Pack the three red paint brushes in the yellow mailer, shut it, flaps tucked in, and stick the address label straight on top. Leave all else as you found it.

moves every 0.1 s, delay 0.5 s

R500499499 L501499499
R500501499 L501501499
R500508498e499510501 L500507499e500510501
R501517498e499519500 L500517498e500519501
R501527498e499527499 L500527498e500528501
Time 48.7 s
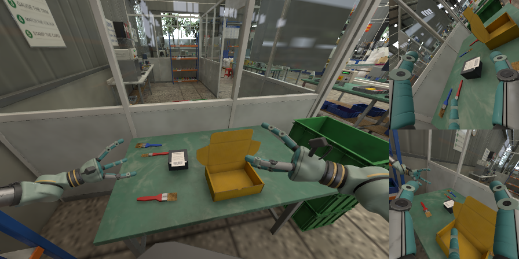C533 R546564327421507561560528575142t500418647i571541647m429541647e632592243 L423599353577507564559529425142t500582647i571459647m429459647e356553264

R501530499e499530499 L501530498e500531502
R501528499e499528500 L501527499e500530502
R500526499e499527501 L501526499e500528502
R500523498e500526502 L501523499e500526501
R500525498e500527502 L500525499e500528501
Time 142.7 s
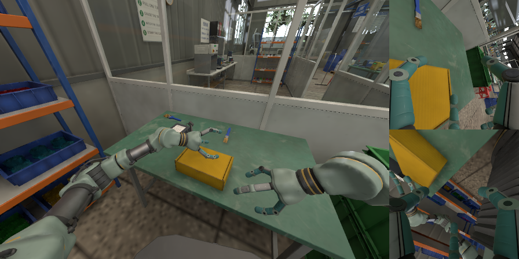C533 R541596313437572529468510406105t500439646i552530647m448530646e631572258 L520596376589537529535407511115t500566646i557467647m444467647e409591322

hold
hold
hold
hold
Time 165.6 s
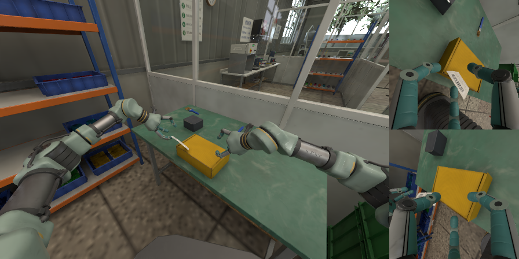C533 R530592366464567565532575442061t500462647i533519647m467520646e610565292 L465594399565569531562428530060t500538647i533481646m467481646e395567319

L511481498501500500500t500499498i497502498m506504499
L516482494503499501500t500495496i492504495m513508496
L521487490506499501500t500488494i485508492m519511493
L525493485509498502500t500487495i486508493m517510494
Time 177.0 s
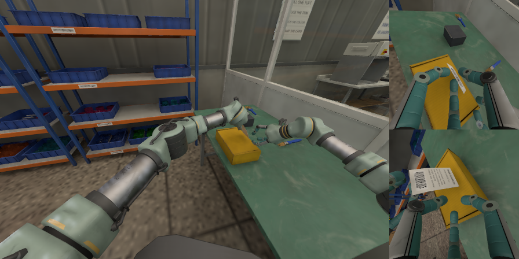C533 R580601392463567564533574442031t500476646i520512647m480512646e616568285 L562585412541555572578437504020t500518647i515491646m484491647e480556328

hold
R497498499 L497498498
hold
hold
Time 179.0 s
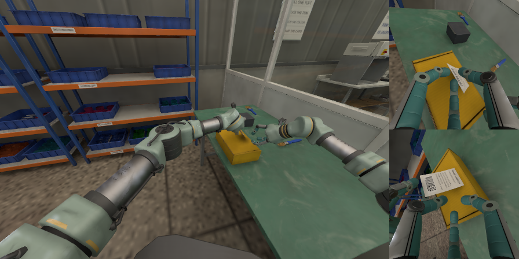C533 R580600392463567564533574442031t500476646i520512647m480512646e616568285 L558593412540555573578437504020t500518647i515491646m484491647e475558329

L492519497
L493519497m499500500
L493517497
L492515497
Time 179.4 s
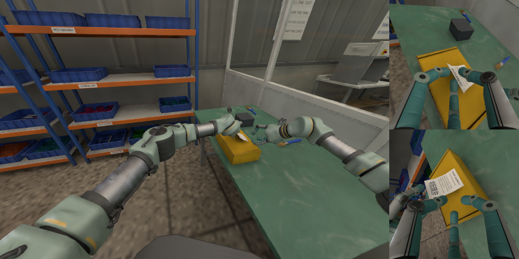C533 R580600392462567564533574442031t500476646i520512647m480512646e616568285 L554598410540555573578437504020t500518647i515491646m485491647e469561331

L492511497
L493506497
L495502497
hold
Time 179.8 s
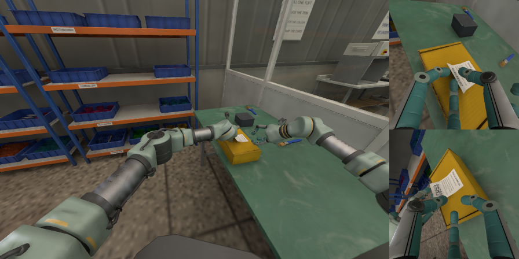C533 R580600392463567564533574442031t500476646i520512647m480512646e616568285 L551605410540555573578437504020t500518647i515491646m485491646e467565331

Lm499501500
hold
hold
hold
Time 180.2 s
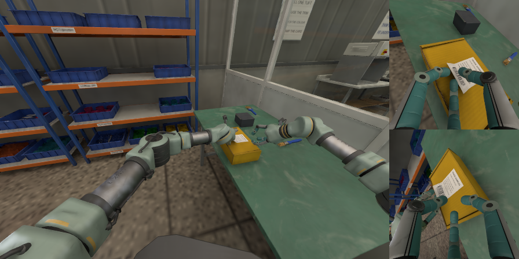C533 R580600392463567564533574442031t500476646i520512647m480512646e616568285 L550609410540555573578437504020t500518647i515491646m485491646e465568331

R497499501
R495500505499500499500
R491503513498501499500 Lm499500501
R487505520498501498500
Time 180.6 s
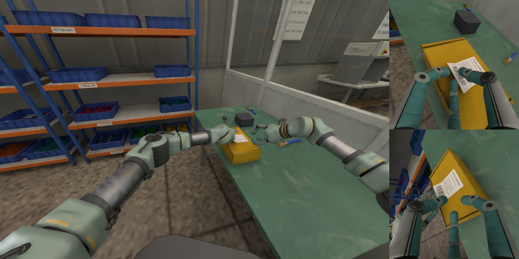C533 R580600392463567564533574442031t500476646i520512647m480512646e616568285 L549609409540555573578437504020t500518647i515491646m485491646e464568332

R482508528497502498500
R480510532497502498500
R478511535496503498500
R479511535497503498500
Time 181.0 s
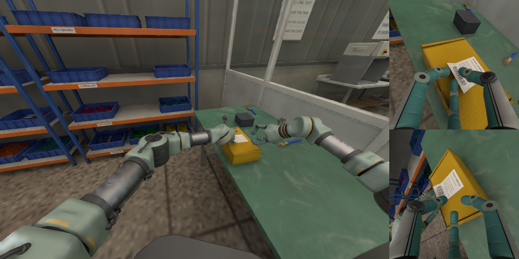C533 R579601393463567564534574442031t500476646i520512647m480512646e615568285 L549609409540555573578437504020t500518647i515491646m485491646e464568332

R481512531497503498500 Lm500500499
R484514524498502498500
R488515515
R491514508
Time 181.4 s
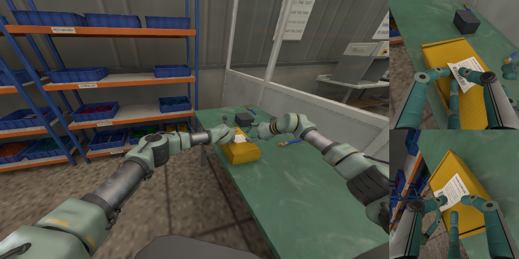C533 R575603401465570562534572439031t500476646i520512647m480512646e606567294 L549609409540555573578437504020t500518647i515491646m484491647e464568332

R495513503
R496511500
R496509498e468498509
R496506496e475498507
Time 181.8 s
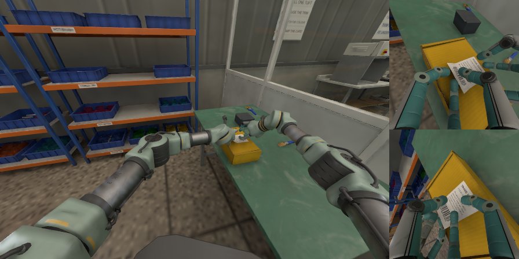C533 R570608412467573561533569436031t500476646i520512647m480512646e589565305 L549609409540555573578437504020t500518647i515491646m484491646e464568331

R496505495m499501501e483500504 Lm501501500
Ri502503501e493502502 L498499499
R497500495i502504502m498503502
R497496495i502505502e507503499 Lm501500500
